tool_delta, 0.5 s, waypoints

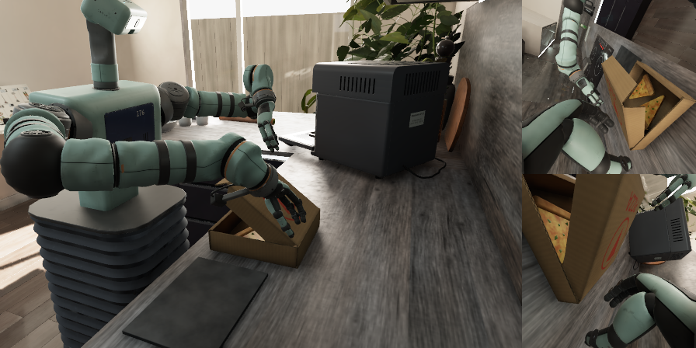R 62 342 640, 47 86 -20, 37 1 93, 46, tips 13 9 105, 17 68 105, 4 68 105. L 33 256 937, 39 92 -8, 16 2 99, 46, tips 13 -10 104, 18 -69 106, 4 -68 105. Base. Camera 456, 0 34 94, 100 1 0

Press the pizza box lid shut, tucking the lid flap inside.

R486608541500526500499t500500500i500500499m500500500 L517439477487537441501t500500500i500500500m500500501 B501500500
